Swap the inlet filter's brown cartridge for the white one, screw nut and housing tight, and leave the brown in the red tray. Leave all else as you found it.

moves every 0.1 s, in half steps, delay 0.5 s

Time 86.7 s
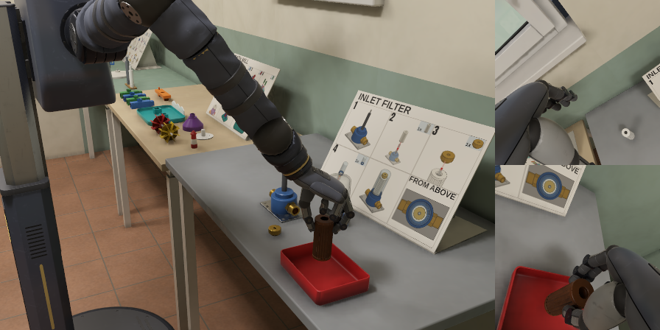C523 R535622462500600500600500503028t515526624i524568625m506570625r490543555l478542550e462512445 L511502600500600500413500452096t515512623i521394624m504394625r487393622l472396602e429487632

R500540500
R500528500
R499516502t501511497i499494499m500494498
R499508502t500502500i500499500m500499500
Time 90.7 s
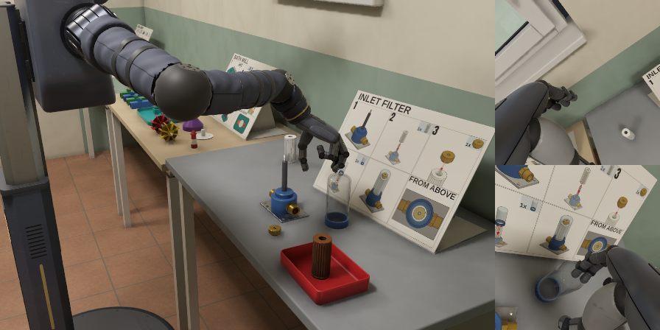C523 R541613523500600500600500502053t515513624i524581625m506581625r490540566l478539560e474556453 L511502600500600500413500452096t515512623i521394624m504394625r487393622l472396602e429488632

R496500612e535534599
R494500611500502500500e532524602
R492500612e526520603
R489502612e519518603
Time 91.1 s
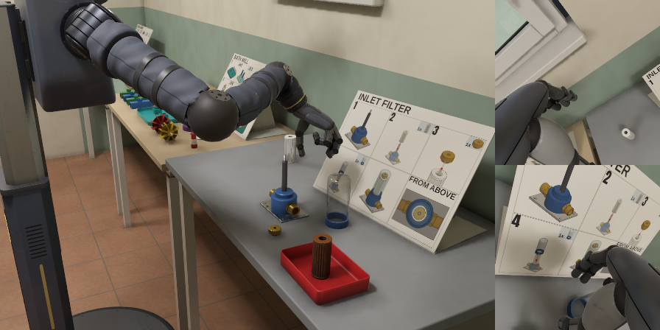C523 R541613547500600500600500502053t515513624i524581625m506581625r490540566l478539560e484569471 L511502600500600500413500452096t515512623i521394624m504394625r487393622l472396602e429487632

R490500610e513512604
R489500612e508506605
R486500610e503500605
R484502609
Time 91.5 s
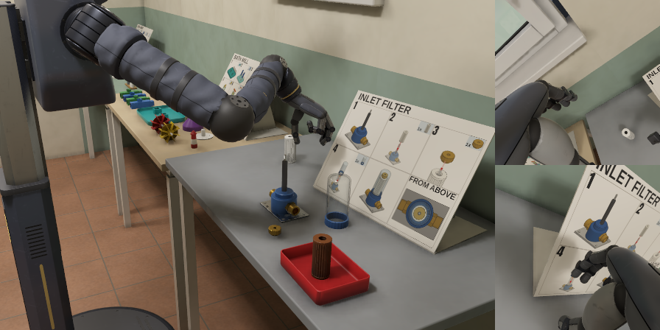C523 R540613571499600500600501501053t515513624i524581625m506581625r490540566l478539560e491575493 L511502600500600500413500452096t515512623i521394624m504394625r487393622l472396602e429487632

R484504609
R485514607
R486524598
R490532567
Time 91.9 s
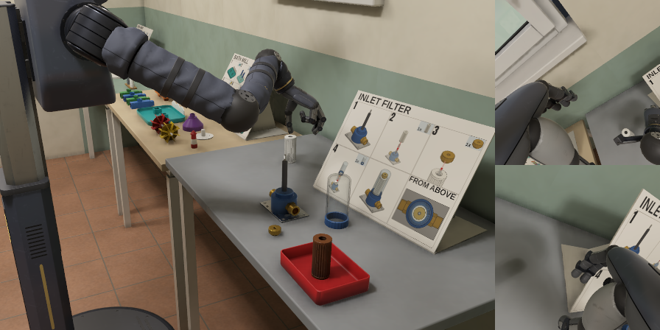C523 R537613594499600500600501501053t515513624i524581625m506581625r490540566l478539560e493577516 L511502600500600500413500452096t515512623i521394624m504394625r487393622l472396602e429487632

R494534534
R498524511
hold
hold
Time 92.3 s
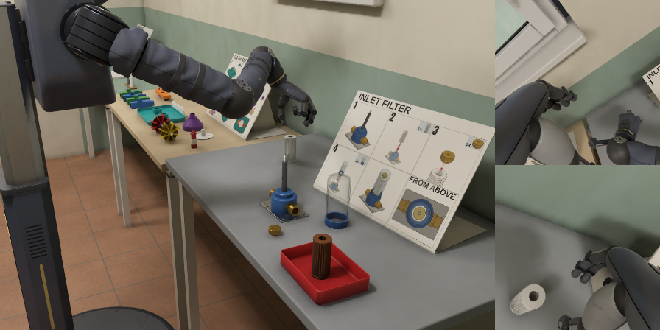C523 R534616617499600500600501501053t515513624i524581625m506581625r490540566l478539560e489576538 L511502600500600500413500452096t515512623i521394624m504394625r487393622l472396602e429487632

hold
R497516498
R495534497
R497546498e494512498
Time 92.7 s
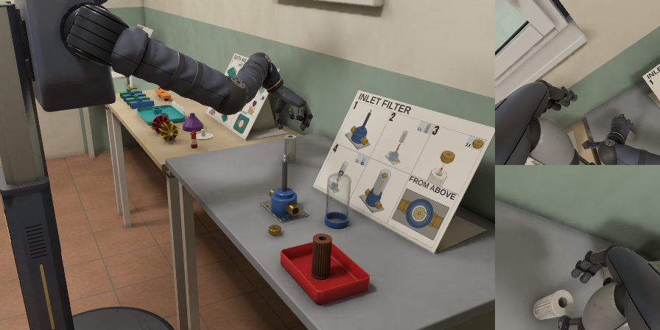C523 R533621622500600500600500501053t515513624i524581625m506581625r490540566l478539560e487576543 L511502600500600500413500452096t515512623i521394624m504394625r487393622l472396602e429487632

R498548499t500505500i500496500m500496500e492510502
R500542500t500513500i500488500m500488500e491510503
R499532502i500488500m500488500
R499516502t500511500i500489500m500489500
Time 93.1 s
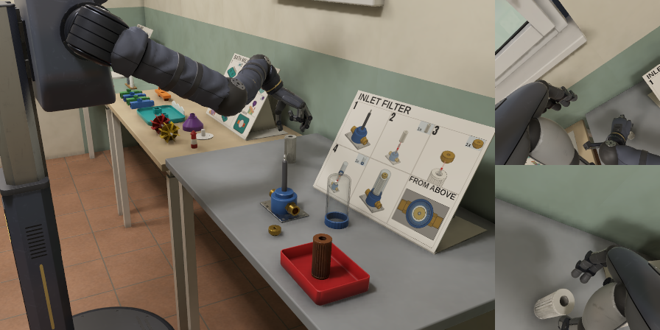C523 R533624621500600500600500501053t515513624i524581625m506581625r490540566l478539560e486578542 L511502600500600500413500452096t515512623i521394624m504394625r487393622l472396602e429487632

R498506499t501504499i500498499m500498499
R499502497t501511497i499496498m500496498r500500497l501500498
Rt502519495i499493498m500493497
Ri499492498m500492497r500500497l501501497
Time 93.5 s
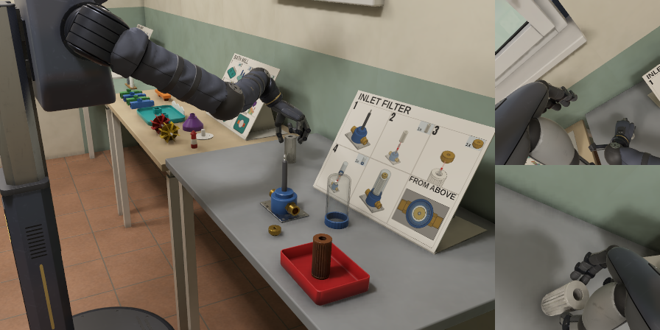C523 R533633621500600500600500501034t515522624i524571625m506572625r490540566l478539560e484580543 L511502600500600500413500452096t515512623i521394624m504394625r487393622l472396602e429487632

Rt501519495i499490498m500490497r500500497l501500497
Ri499489498m499489497l501500498
Rr500500497l500500498
R500502500i498490498r500500497l500500498
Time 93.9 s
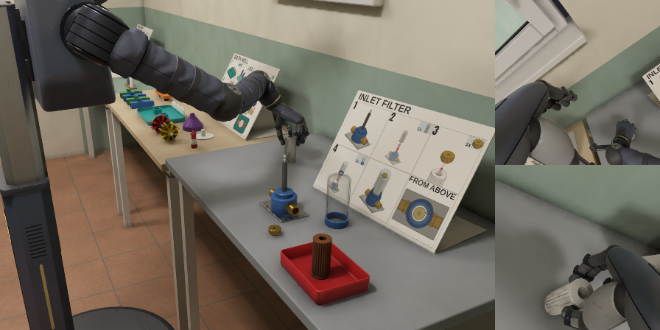C523 R533634621500600500600500501029t515526624i524569625m506570625r490540564l479539558e484581543 L511502600500600500413500452096t515512623i521394624m504394625r487393622l472396602e429487632

hold
Rm500490497r500501497l500501498
hold
hold
R501482496r500501499l500501498
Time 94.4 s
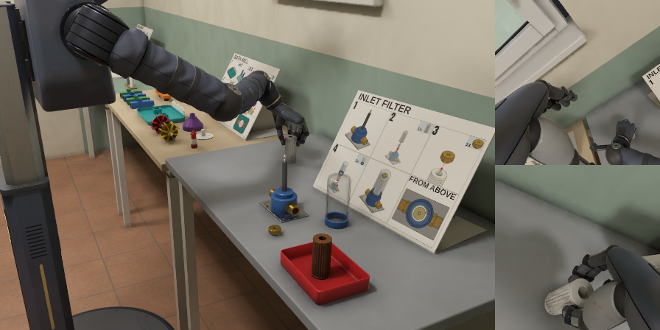C523 R533634621500600500600500501028t515526624i524568625m506569625r490540560l479540555e484581543 L511502600500600500413500452096t515512623i521394624m504394625r487393622l472396602e429487632

R500458486500498500500
R496440459500494500500
R490436431500490500500r500501499
R488442409500486500500e531496394
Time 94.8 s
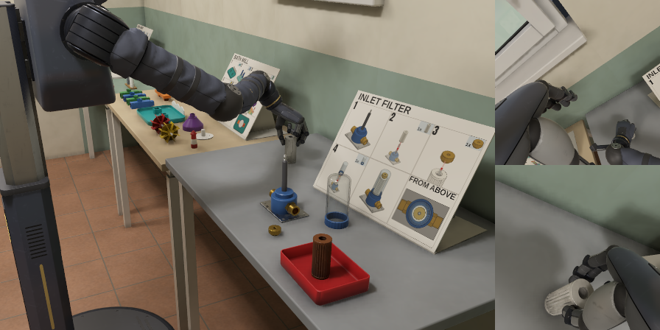C523 R533634621500600500600500501028t515526624i524568625m506569625r490541557l478541552e484580543 L511502600500600500413500452096t515512623i521394624m504394625r487393622l472396602e429487632

R488448401500484500500e525492388
R486452400500484500500e517488387
R485450402499482502500
R485450402499480502500
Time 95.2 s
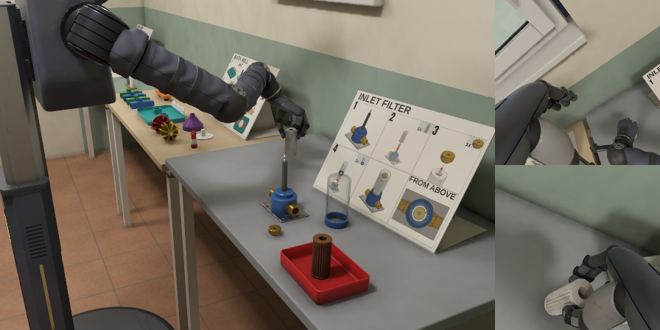C523 R532623613500600500600500505028t515526624i524568625m506569625r490542556l478541551e488580532 L511503601500600500413500452096t515512623i521394624m504394625r487393622l472396602e429487632

R485450402499480502500
R486452400499482502500
R486452400499482502500t500519495r499501500
R487452403500480500500
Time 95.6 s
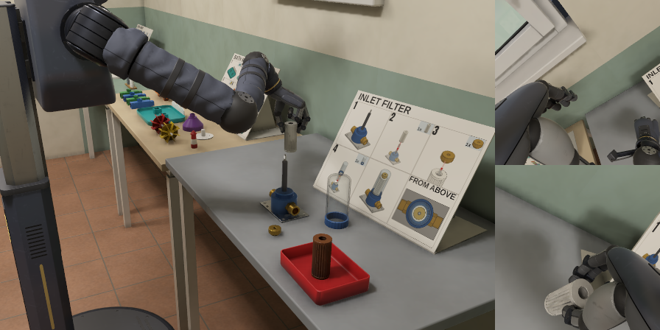C523 R529613592501600500599499517028t515526624i524568625m506569625r490542556l478541551e492578508 L511502600500600500412500452096t515512623i521394624m504394625r487393622l472396602e429487632

R487450403500480500500
R487452403499484502500e462434389
R485454402499484502500
R487464403500486500500
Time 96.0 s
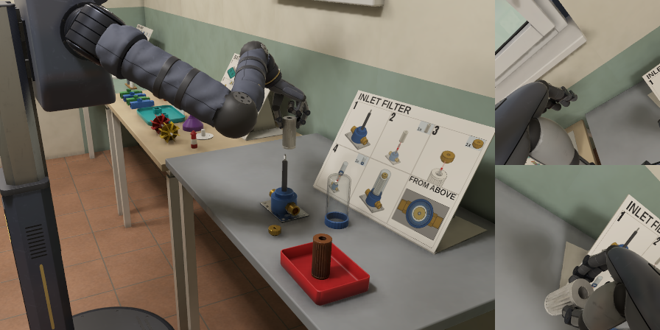C523 R526602571500600500595500530028t515526624i524568625m506569625r490543556l478541551e490571485 L511502600500600500413500452096t515512623i521394624m504394625r487393622l472396602e429487632

R488476409500488500500
R490498434501492503500
R495516463501494503500
R499518487
